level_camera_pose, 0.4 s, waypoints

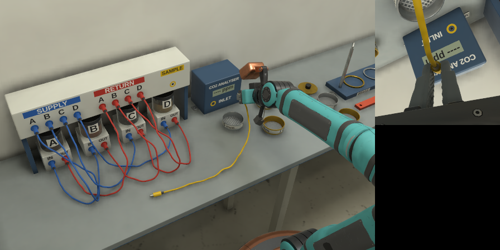R 201 908 1163, -38 60 71, -92 -18 -34, 11. Camera 1056, 0 67 74, 100 -1 0
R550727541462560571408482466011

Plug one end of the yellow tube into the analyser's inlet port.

R538744547446557561416467456000
